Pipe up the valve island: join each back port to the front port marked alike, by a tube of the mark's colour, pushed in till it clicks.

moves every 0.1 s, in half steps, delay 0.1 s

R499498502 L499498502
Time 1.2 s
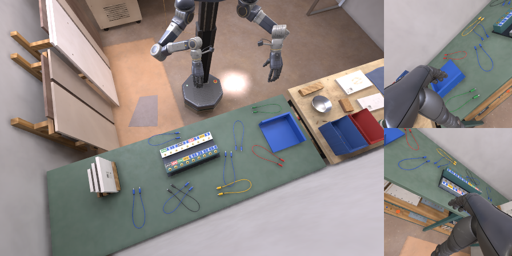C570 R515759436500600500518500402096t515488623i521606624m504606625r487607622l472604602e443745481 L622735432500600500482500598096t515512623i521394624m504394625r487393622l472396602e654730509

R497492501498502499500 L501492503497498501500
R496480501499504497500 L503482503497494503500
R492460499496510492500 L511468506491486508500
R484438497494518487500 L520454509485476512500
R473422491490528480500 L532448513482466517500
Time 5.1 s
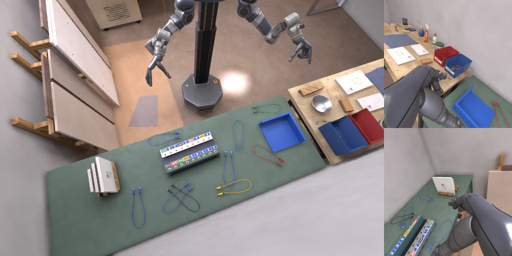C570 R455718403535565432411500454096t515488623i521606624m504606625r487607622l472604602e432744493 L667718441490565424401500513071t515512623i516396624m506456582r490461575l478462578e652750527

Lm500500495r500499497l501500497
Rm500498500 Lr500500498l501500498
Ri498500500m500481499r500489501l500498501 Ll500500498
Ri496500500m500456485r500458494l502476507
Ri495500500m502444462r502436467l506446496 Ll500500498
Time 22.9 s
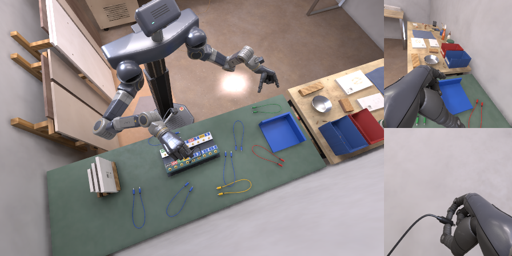C570 R499680284560556442535417456000t518535605i521556606m506545563r490543556l478542551e385715329 L612718392522565427404500471072t515512623i516395624m506456574r490460566l478461560e562750465

hold
hold
hold
hold
hold
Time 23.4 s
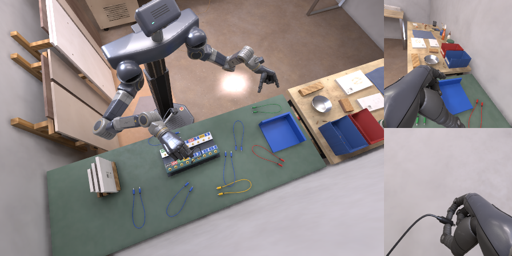C570 R499680284560556442535417456000t518535605i521556606m506545563r490543556l478542551e385715329 L612718392522565427404500471072t515512623i516395624m506456574r490460566l478461560e562750465

hold
hold
hold
hold
hold
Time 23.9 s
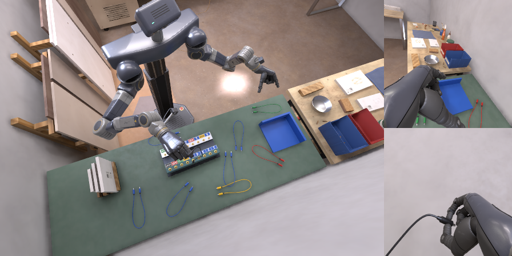C570 R499680284560556442535417456000t518535605i521556606m506545563r490543556l478542551e385715329 L612718392522565427404500471072t515512623i516395624m506456574r490460566l478461560e562750465

hold
hold
hold
hold
Rt504514493i501486491
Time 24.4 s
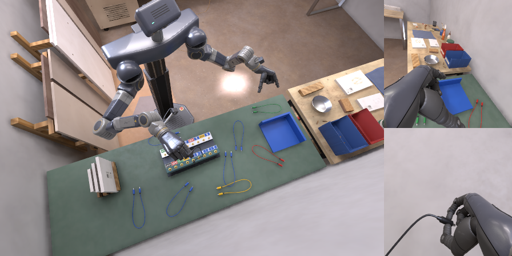C570 R499680284560556442535417456000t518535605i521556606m506545563r490543556l478542551e385715329 L612718392522565427404500471072t515512623i516395624m506456574r490460566l478461560e562750465

hold
hold
hold
hold
hold
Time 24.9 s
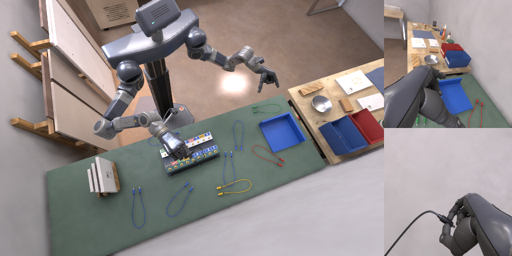C570 R499680284560556442535417456001t519535606i519556606m506545563r490543556l478542551e385715329 L612718392522565427404500471072t515512623i516395624m506456574r490460566l478461560e562750465

hold
hold
hold
hold
hold
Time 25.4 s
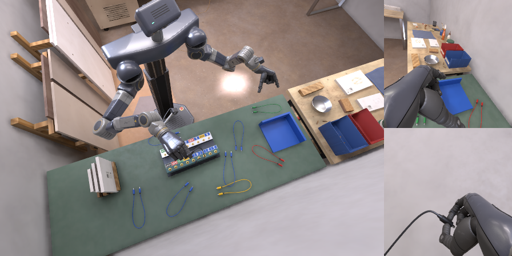C570 R499680284560556442535417456001t520535606i519556606m506545563r490543556l478542551e385715329 L612718392522565427404500471072t515512623i516395624m506456574r490460566l478461560e562750465

Rt501514493i503487492
hold
hold
hold
hold
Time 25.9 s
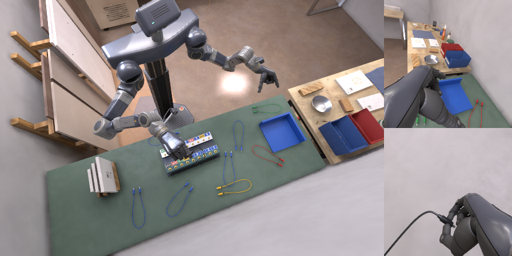C570 R499680284560556442535417456001t519535606i519556606m506545563r490543556l478542551e385715329 L612718392522565427404500471072t515512623i516395624m506456574r490460566l478461560e562750465

hold
hold
hold
hold
hold
hold
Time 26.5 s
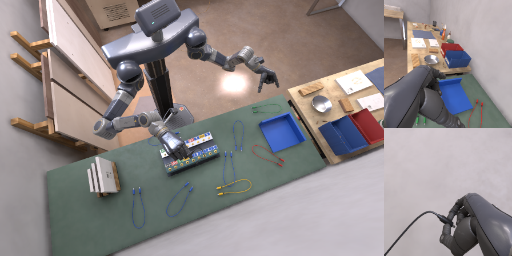C570 R499680284560556442535417456001t519535606i519556606m506545563r490543556l478542551e385715329 L612718392522565427404500471072t515512623i516395624m506456574r490460566l478461560e562750465

hold
B500499499
B498491493
Rt500514493i503487491 B494478482
B489464471
B486453462
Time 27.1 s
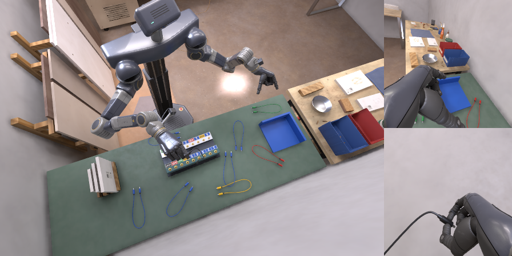C570 R490679282557556440534417456001t518535606i519556606m506545563r490543556l478542551e370715330 L606719386519564426403499474072t515512623i516394624m506456574r490460566l478461560e554750456

B484447458
B484446457
B485449459
B488456464
B491466472
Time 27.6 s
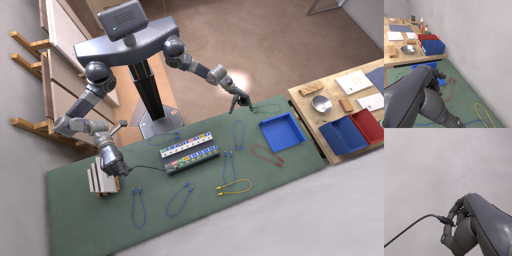C570 R434681265549556433526418450001t517535606i519556606m506545563r490543556l478542551e332715334 L564718351509565425401501489072t515512623i516394624m506456574r490460566l478461560e531750434

R518484541 B494480483
B498494493
hold
hold
R491508484
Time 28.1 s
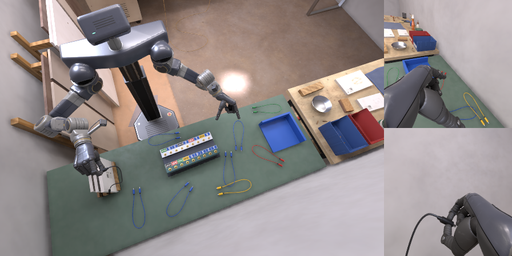C570 R416679268544555429524417450001t517535606i519556606m506545563r490543556l478542551e317714336 L551718346505564423400500494072t515512623i516394624m506456574r490460566l478461560e519752429

hold
hold
hold
hold
hold
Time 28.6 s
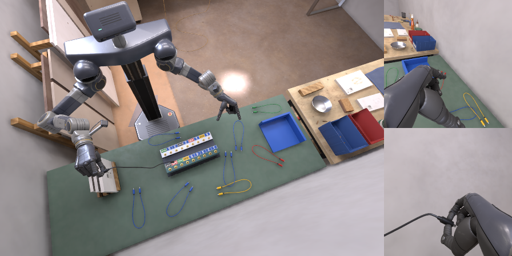C570 R415680265544556430523417449001t517535605i519556606m506545563r490543556l478542551e316715337 L550718343505565424400501495072t515512623i516394624m506456574r490460566l478461560e520750426

hold
R504492523 L503500520
hold
hold
L492498498
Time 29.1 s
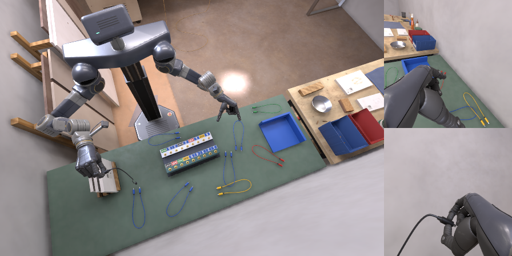C570 R417679267544556430524417450001t516535605i519556606m506545563r490543556l478542551e316715337 L551719345505564424400500494072t515512623i516394624m506456574r490460566l478461560e519751428

hold
R490506492
hold
hold
hold
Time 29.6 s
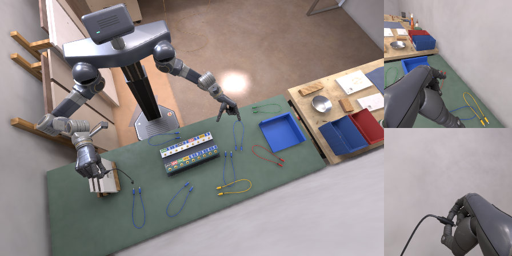C570 R416681265544556430524417449000t516535605i519556606m506545563r490543556l478542551e316715337 L551719343504565424400500494072t515512623i516394624m506456574r490460566l478461560e520751427

hold
hold
hold
hold
hold
